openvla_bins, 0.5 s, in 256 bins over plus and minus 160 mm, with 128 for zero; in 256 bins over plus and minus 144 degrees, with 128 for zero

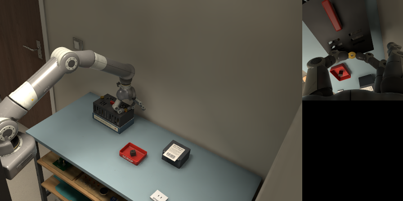R -152 61 1842, -5 79 61, 87 -27 42, 18, tips 0 -24 158, 30 106 171, 0 18 159, -30 105 171. Base. Camera 1272, 9 -81 -58

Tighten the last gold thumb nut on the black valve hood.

128 129 127 123 171 159 4 128 131 127 128 124 130 128 124 127 128 123 130 128 128 128
